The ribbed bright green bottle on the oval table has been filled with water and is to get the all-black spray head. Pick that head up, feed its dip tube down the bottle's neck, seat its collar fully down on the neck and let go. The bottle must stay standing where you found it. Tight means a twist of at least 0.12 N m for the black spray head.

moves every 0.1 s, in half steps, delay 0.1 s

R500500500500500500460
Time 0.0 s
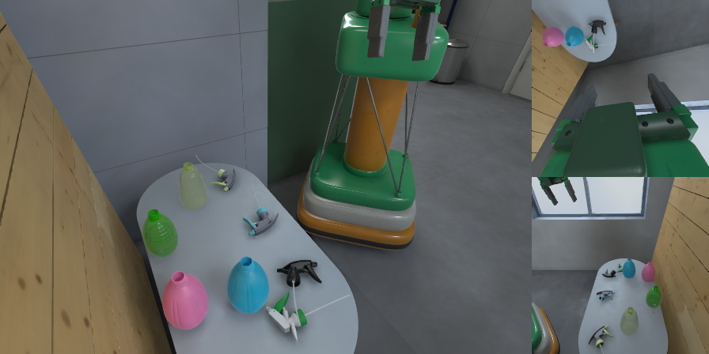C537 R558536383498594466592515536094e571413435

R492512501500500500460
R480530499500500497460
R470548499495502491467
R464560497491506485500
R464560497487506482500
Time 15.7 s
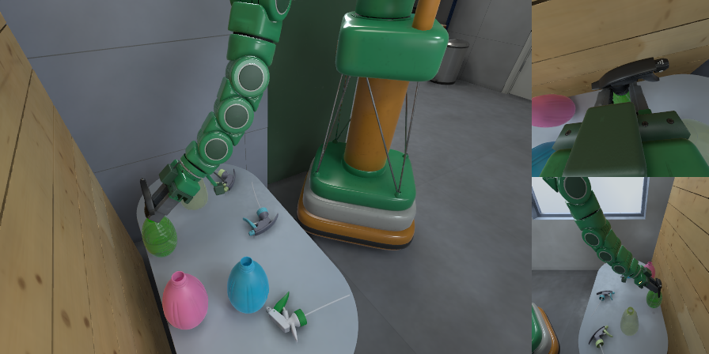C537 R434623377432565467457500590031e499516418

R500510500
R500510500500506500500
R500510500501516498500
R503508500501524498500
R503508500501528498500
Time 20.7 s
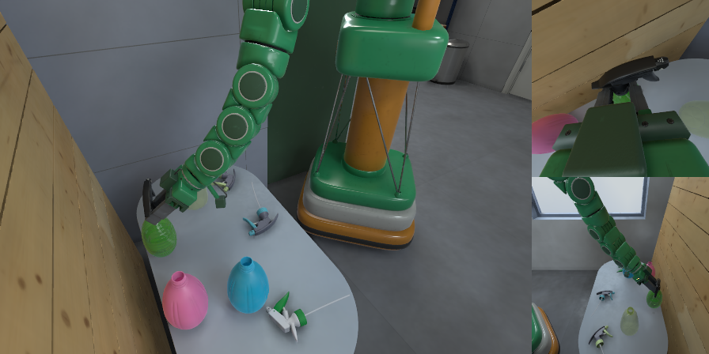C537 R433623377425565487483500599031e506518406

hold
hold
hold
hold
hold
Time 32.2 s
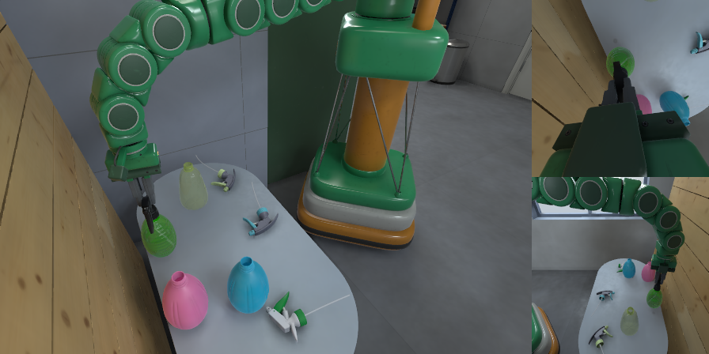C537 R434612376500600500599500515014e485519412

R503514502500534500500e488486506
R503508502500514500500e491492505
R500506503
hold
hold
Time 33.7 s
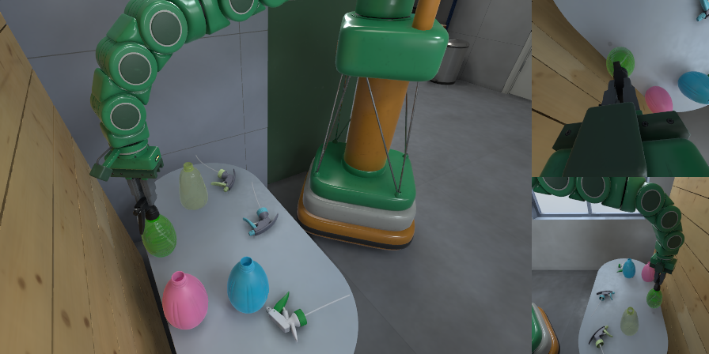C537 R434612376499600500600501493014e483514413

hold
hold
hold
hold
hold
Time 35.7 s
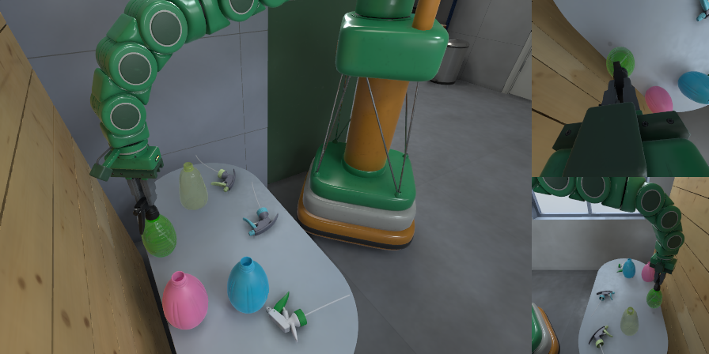C537 R434612376499600500600501493014e483514413

hold
R500506503500500500533
hold
hold
R500502500
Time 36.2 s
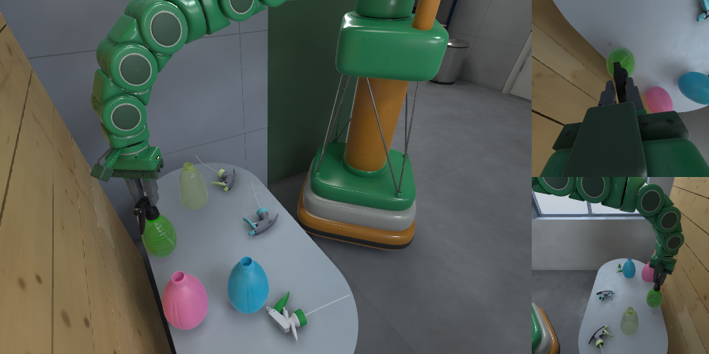C537 R434613376499600500600501493037e483515413

hold
hold
R500488500500496500500
R500468500500486500500
R500456500500470500500
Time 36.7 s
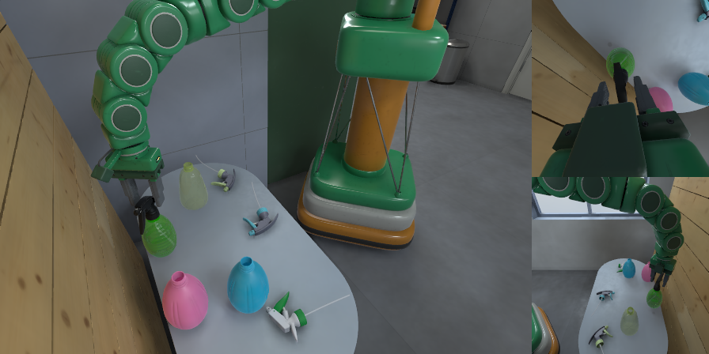C537 R434611376499600500600501496047e483512413

R502456501501448498500
R501464498501424498500
R499478502500406500500
R500490500500394500500
R500496500500390500500
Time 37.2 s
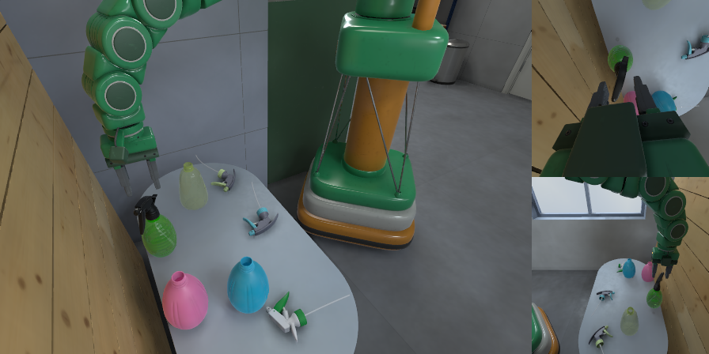C537 R434603376499600500582501558047e480503416

R500498500500390500500
R499500502501392498500
R499500502501392498500
R502502501500392500500
R500498500500394500500
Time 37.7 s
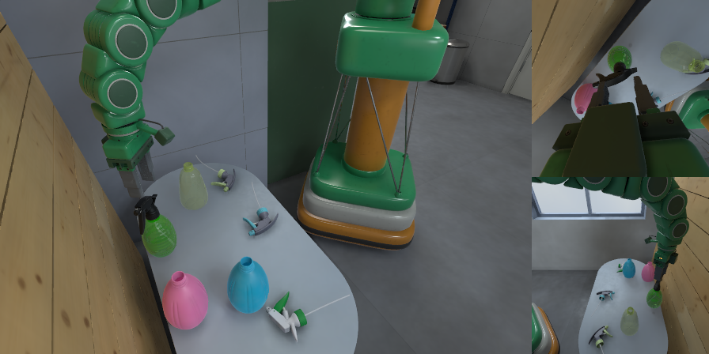C537 R434603377500600500492499600047e477508421

R498498499500396500500
R499502502501396498500
R500508500501396498500
R499514502500402500500
R503526500500416500500e501514496
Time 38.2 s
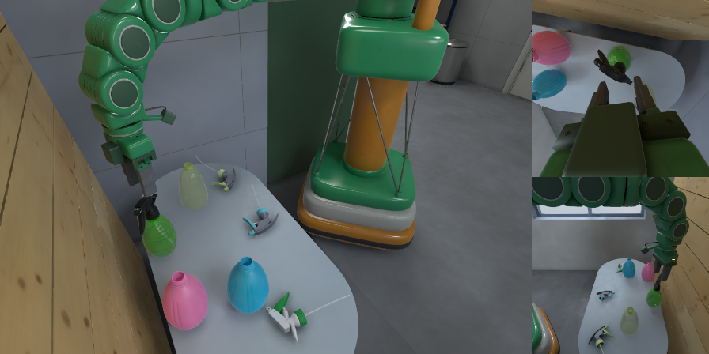C537 R434603376499600500413499549047e477515424

R500534500500436500500e498506486
R501536498500458500500e501506483
R499530502500478500500e502510488
R500516500e501508493
hold
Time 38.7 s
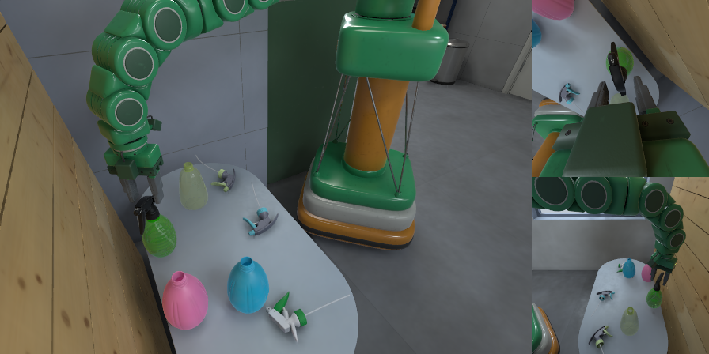C537 R434612377500600500400500507047e478518422

R500500500
hold
hold
hold
R500498500500500500460
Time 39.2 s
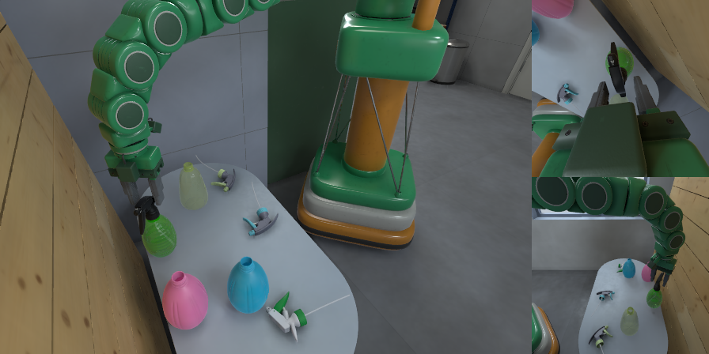C537 R434612376500600500400500507047e478518421

R500500500500500500460
R500500500500500500460
R500500500500500500473
hold
hold
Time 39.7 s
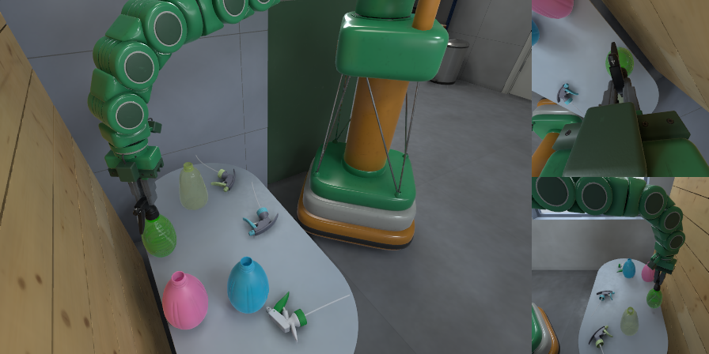C537 R434612376500600500400500507014e478518421

R500502500
R500510500e502502494
R500516500500508500500e503498487
R500516500500522500500e504494485
R502518501499548502500
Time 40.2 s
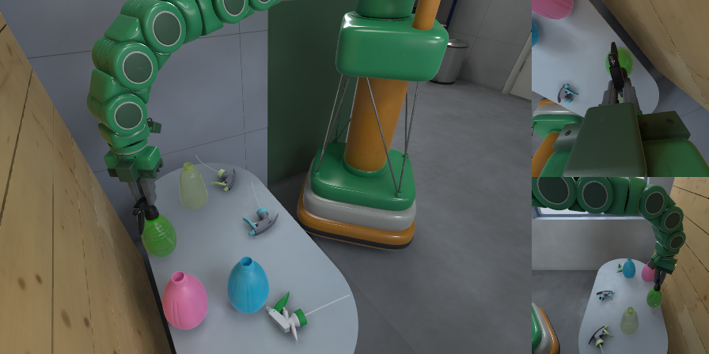C537 R434612376500600500401500511014e478516419

R502518501499580502500
R502518501499598502500
R503518500500598500500
R501518498499594502500
R502518501499598502500
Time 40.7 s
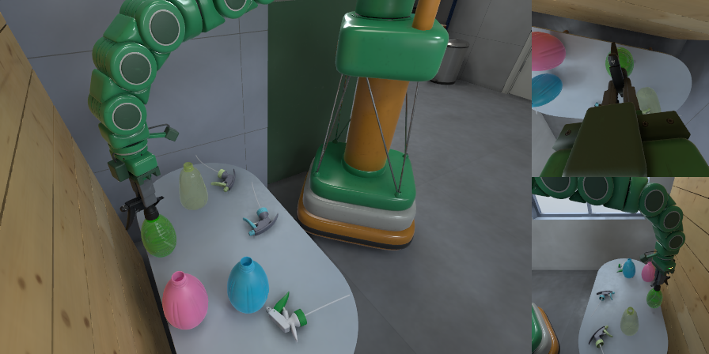C537 R434612376500600501436499577014e480514415

R502518501499604502500
R500518500499608502500
R500518500499610502500
R500518500499610502500
R502518501499608502500
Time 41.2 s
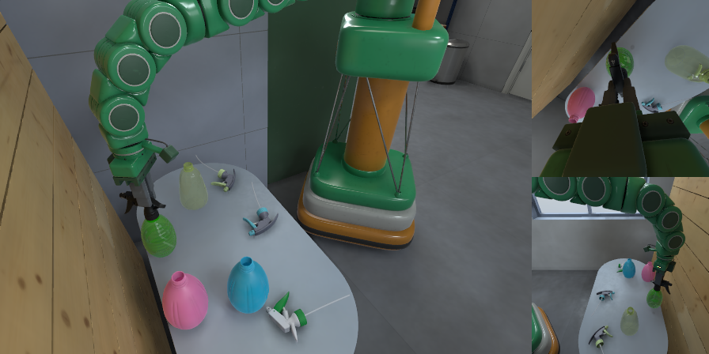C537 R434612376500600500529499596014e484518412

R502518501499606502500
R502518501499604502500
R500518503499600502500
R500518503500596500500e499506502
R500518503500580500500e486488504
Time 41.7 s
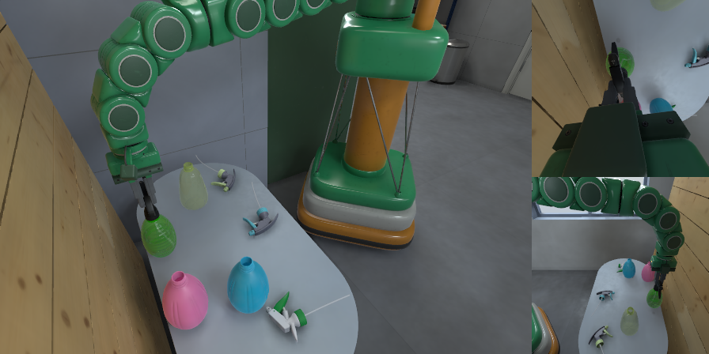C537 R434613376500600500595500531014e486521412

R500518503500560500500e482482506
R500514503499536502500e488482506
R500508503500516500500e491488505
R500506503e493496505
hold
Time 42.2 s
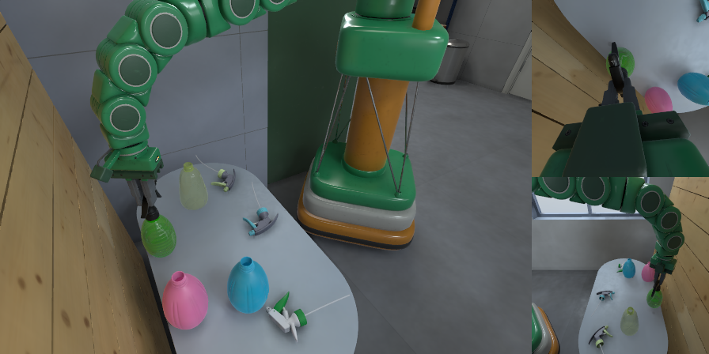C537 R434613376500600500600500494014e483515413

hold
R502506501
hold
hold
R502506501502500501533
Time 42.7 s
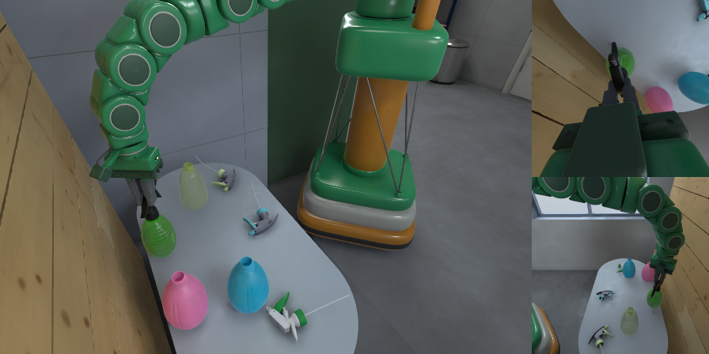C537 R434613376500600500600500493014e483515413

hold
R503502500500500500500
hold
R500498500
R500482500500492500500
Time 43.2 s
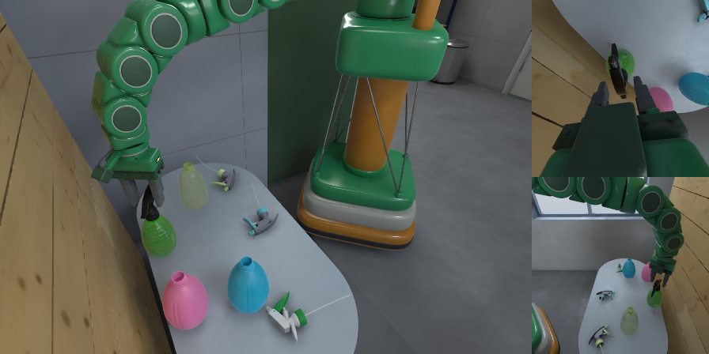C537 R434613376500600500600500493047e483515413

R500462500500480500500
R500454500500458500500
R502458501500436500500
R499470502500414500500
R498484499501398498500
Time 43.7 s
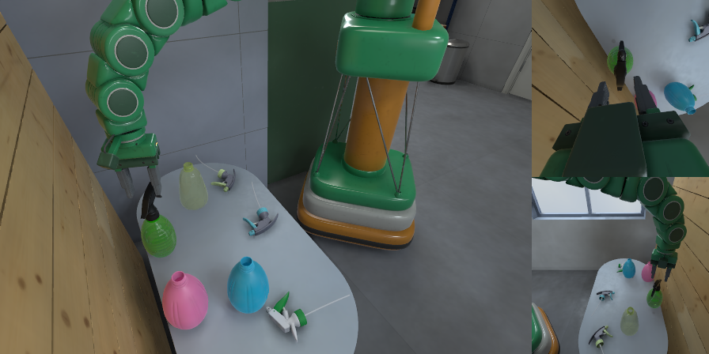C537 R434604376499600500595501532047e481504415

R499494502501392498500
R499498502500392500500
R500500503500390500500
R502500501501390498500
R502502501501392498500
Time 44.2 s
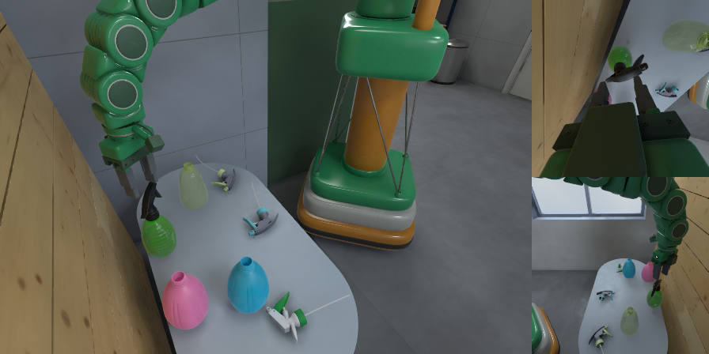C537 R434603377499600500522500598047e478506420

R498500499500394500500
R498498499498396499500
R502502501501396498500
R500504500500396500500
R497508500500398500500
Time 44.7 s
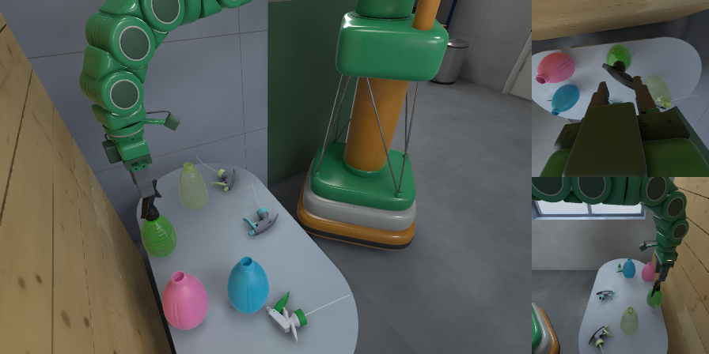C537 R434603376499600500430499572047e477514424

R500520500501408498500e500522500
R503530500500426500500e500510490
R501536498500446500500e501502486
R499534502500470500500e500508487
R500524500500486500500e502510491
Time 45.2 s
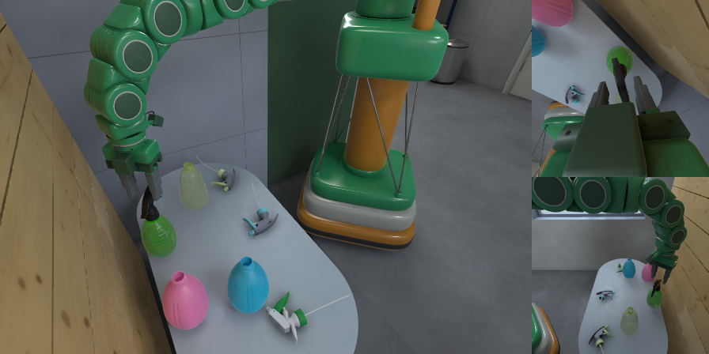C537 R434610376500600500401500510047e477518422

R500512500
hold
hold
hold
R499498502500500500460
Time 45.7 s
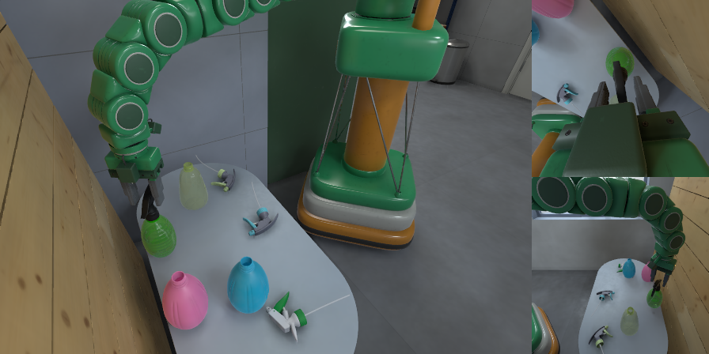C537 R434613376500600500400500507047e478519421

R500498500500500500460
R500500500500500500460
R500500500500500500469
hold
hold
